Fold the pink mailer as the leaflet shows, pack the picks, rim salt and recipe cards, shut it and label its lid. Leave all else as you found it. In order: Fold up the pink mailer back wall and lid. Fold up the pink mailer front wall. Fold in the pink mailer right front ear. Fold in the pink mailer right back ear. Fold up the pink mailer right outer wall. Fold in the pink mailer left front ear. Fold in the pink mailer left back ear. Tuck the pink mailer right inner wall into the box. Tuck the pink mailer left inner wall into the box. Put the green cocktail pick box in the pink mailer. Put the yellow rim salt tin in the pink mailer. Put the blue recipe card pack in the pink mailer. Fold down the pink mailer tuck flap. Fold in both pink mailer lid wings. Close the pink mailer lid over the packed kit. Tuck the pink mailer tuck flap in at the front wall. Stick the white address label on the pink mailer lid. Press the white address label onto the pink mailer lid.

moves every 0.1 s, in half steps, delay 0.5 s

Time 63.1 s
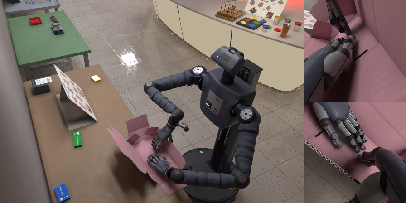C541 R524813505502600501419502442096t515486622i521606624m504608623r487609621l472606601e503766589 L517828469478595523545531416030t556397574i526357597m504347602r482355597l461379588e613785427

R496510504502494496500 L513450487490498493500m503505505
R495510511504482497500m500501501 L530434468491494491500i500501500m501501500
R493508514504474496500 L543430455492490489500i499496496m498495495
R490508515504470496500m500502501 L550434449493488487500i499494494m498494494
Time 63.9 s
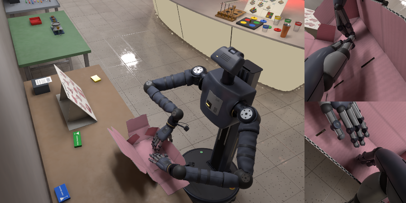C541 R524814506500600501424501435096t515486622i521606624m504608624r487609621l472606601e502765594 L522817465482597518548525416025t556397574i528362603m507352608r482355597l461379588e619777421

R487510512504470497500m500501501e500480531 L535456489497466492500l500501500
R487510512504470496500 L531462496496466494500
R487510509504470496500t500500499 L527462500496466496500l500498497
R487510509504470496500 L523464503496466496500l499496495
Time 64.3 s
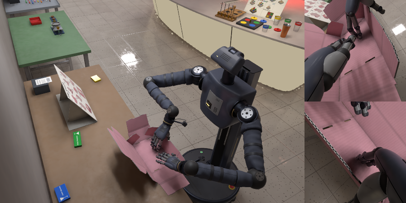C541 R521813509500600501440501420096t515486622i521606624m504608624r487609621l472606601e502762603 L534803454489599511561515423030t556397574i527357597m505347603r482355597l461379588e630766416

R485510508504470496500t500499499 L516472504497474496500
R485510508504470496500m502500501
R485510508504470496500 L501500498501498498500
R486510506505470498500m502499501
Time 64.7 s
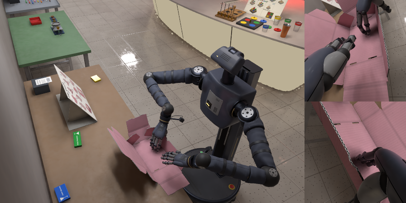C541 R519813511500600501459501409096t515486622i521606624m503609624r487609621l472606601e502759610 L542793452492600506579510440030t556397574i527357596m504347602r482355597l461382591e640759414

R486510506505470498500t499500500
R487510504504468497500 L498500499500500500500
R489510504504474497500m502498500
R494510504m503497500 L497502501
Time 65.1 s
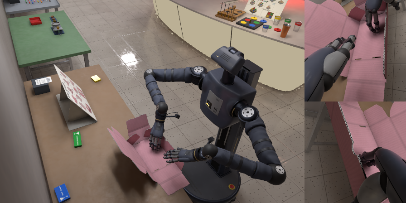C541 R516813512500600501480501402096t516485621i521606624m503610625r487609621l472606601e503756614 L545788452493600503588507452030t556397574i527357596m504347602r482355597l461380589e643756414

hold
Rt499500501
hold
Rt499501501m503496502
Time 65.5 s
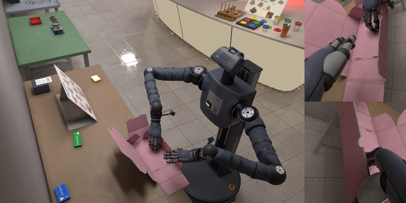C541 R512813513499600501501501400096t515485621i521606624m503610625r487609621l472606601e503754616 L545788452494600503588507453030t556397574i527357596m504347602r482355597l461380588e643756414

Rm503495502
hold
Rt499502501m503494502
Rm502493502
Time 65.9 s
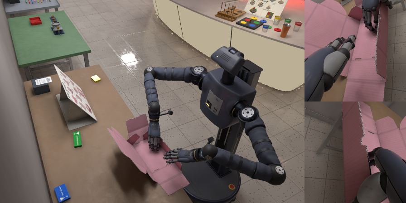C541 R512814513499600501504501400096t515485622i521606624m504610623r487609621l472606601e503754616 L545789452494600503588507452030t556397574i527357596m504347602r482355597l461380588e643756414

hold
Rt500503500
R502508501m502492501 L501502498
R502508501 Lt513508503i499502502m500501501
Rt499500500 Lt529536517i497506506m500506504r501502502l500497497
Rt499499500m501493502 L497500501t523570533i495510509m500512506r503507505l503497496
Lt489597538i495510508m500518505r504509505l506497496
L498500499t443602521i497508505m500516502r504508504l508498497
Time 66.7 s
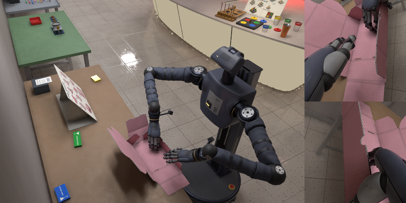C541 R512814513499600500504500400096t515487622i521606624m504610624r487609621l472606601e503754616 L545789452494600503588507452030t556397574i527357596m504347602r482355597l460379588e643756414

Lt439571504
Rt499499500 Lt455537492r501504501l503499499
Lt481517491r501504501
Lt492508493
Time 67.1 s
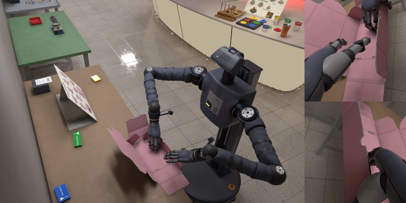C541 R512814513499600501504501400096t515487622i521606624m505609624r487609621l472606601e503754616 L545789452494600503588507452068t584443598i523364604m504357608r484360601l462377585e643756414

L498500504500498500500t497501499i500504504m500505504r500506505l502503504
L498504521502484501500t498490507i500512510m500512510r500512510l503509511
Rt499502500 L498506539501470503500t499488509i500512510m500512510r500512510
Rt499502501 L500506549500464504500t500490507i500514509m500512509r500513509l502508508
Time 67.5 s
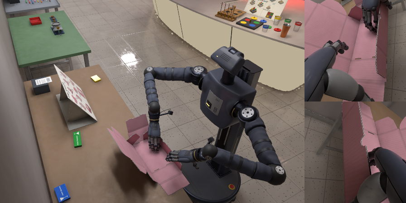C541 R512814513499600500504501400096t515486622i521606624m504608624r487609621l472606601e503754616 L545789452494600503588507452096t523528613i521370607m504370609r487366604l468375583e643756414

L499506551501462507500t500494504i500514509m500513508r500513508l500510508
Rm500493502 L502508550502462505500t500496502i500513507m500513506r500513506l500511508
L502510546502462505500t500497502i500513505m500513504r500512504l500510507
L495524536502464505500t500496502i500513502m500512501r500511502l500510506
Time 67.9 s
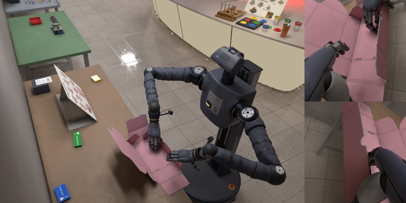C541 R512814513499600500504500400096t515485622i521606624m504609624r487609621l472606601e503754616 L545789455493600503591508460096t515530612i521377614m504377615r488376611l471380590e642757414

L489544521502468505500t500493504i500503500m500506500r500507501l500508505
Rt500501500m501492502 L484562505500472504500t500492504i500500499m500505500r500505500
L479568494500476504500t500488504i500501499r500503500
Rt500501500 L468558484500482504500t500487502l501502501e486530511
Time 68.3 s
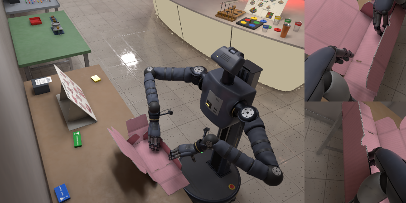C541 R512814513499600500504500400096t515485622i521606624m504609624r487609621l472606601e503754616 L545791466488599501598512487096t515521618i521394624m504393625r488393621l472393600e637761414

L454540476499490502500t500492502i500505501m500503500
L444520474499496502500t500498500i501500500m499501500
L438508477t500499500i500499500
L435500492
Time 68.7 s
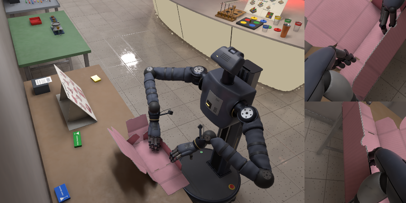C541 R512814513499600500504500400096t515486622i521606624m504609624r487609621l472606601e503754616 L543801469484599498598516510096t515513623i521402625m504402625r488402622l472402606e632770417

L435498509500498500500
Rt499499499 L443500525500494496500t501496500
L452502534503488490500
L467506535505480485500t502497500
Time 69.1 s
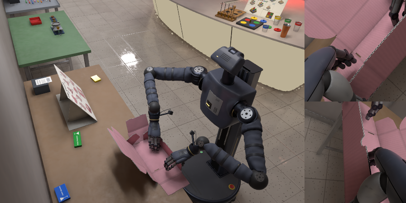C541 R512814513499600500504500400096t515487622i521606624m504608624r487609621l472606601e503754616 L533808464483598497597517516084t515504625i521405626m504405625r488403622l473403606e626773419

Rm501494501 L477508531506472479500
L484510528506470476500
Rt500500501 L486510527505472478500t502499501
L494508517503482486500t502500501e462498521
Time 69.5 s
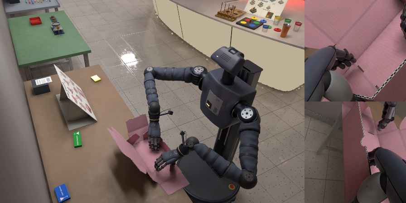C541 R512813513499600500504500400096t515486622i521606624m504608625r487609621l472606601e503754616 L520808467485599497597515519084t514503624i521404625m504404625r488403622l473403606e611777423

L502502501e489494504
Rm501494502 L515500474t502502500e522494484
L528500449500498500500e544490471
Rt500502500 L533498434
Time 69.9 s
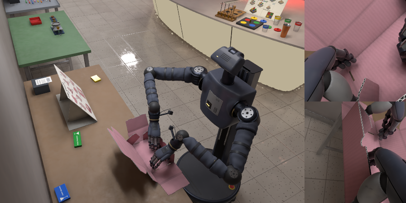C541 R512814513499600500504500400096t515485621i521606624m504608624r487609621l472606601e503754616 L516810473501600501593499538082t514500624i521404625m504404625r488403622l473403606e597779431

L531498430t500502499
L529496429t499501500
Rt499500500 L530496428
L528496427t499500500
